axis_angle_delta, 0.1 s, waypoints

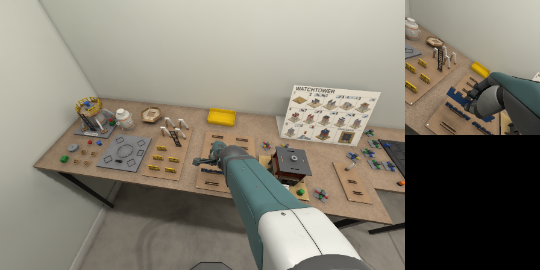R -24 570 189, -19 1 -98, 15 99 -2, 0, tips 15 40 124, 25 53 125, 6 54 125. Base. Head 91 50. Camera -61 250 732, -1 64 -77, 100 1 0

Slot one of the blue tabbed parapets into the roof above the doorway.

position: 0.0 0.0 0.0; thumb: 0.3 1.9 -0.8; index: -0.4 -1.0 -0.4; middle: -0.1 -0.9 -0.5
base: 3.6 0.0 0.1
head: -0.1 0.0
